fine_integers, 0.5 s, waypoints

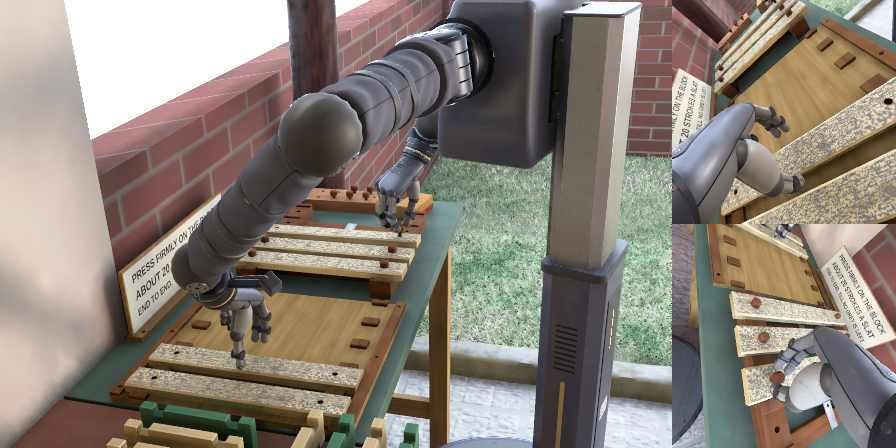R 280 -42 72, 0 0 -100, 38 93 0, 17, tips 15 30 124, 23 62 125, 5 63 125, -10 42 56, -22 41 51. L 284 453 45, 0 0 -100, -28 96 0, 61, tips 15 -8 124, 24 -85 125, 7 -85 125, -10 -40 66, -22 -39 59. Base. Camera -424 1211 691, 52 -76 -39, -83 -55 -5
28014,-4173,7234,6083,30821,29,1735,1492,2995,12399,2348,6154,12498,482,6306,12472,-979,4222,5628,-2186,4147,5113,28393,45315,4522,4492,-31088,-71,6123,1473,-843,12439,2396,-8474,12546,675,-8458,12501,-1025,-4044,6556,-2176,-3869,5915,0,0,0

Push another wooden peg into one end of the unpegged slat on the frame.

28722,-2367,8723,6082,30820,25,2299,1497,2770,12447,2350,6575,12524,583,6564,12509,-979,4022,6228,-2139,3923,5721,28376,45324,4525,4497,-31089,-69,6147,1477,-832,12438,2394,-8493,12546,672,-8456,12505,-1031,-4035,6561,-2068,-3906,5940,-1,0,1
